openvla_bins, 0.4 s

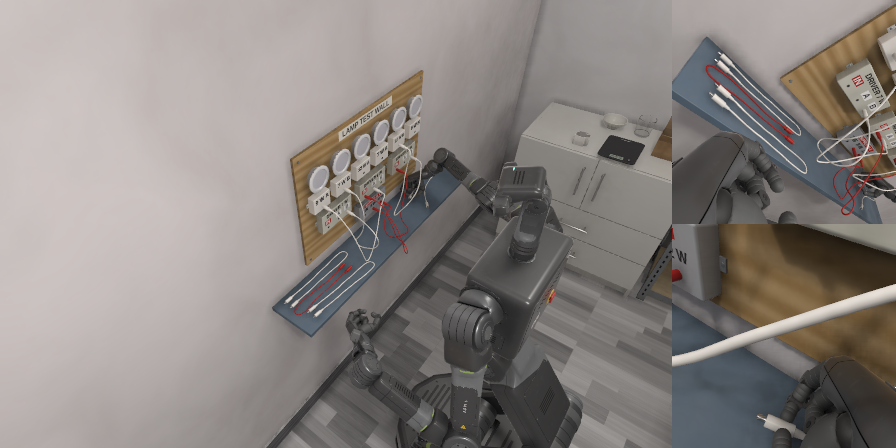R 317 -111 1939, -13 93 34, -91 -25 34, 0, tips 18 36 106, 19 56 108, 6 45 62, -10 43 56, -22 42 50. L 107 267 1385, 58 -53 62, 76 10 -64, 9, tips 18 -30 106, 17 -65 108, 6 -43 74, -10 -40 66, -21 -39 60. Base. Camera 2149, -5 -73 -68

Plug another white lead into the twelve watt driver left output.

134 129 119 121 134 133 0 127 126 130 127 130 130 128 128 129 128 128 128 128 128 128 128 128 128 128 128 128 25 128 128 128 128 128 128 128 128 128 128 128 128 128 128 128 128 128 128
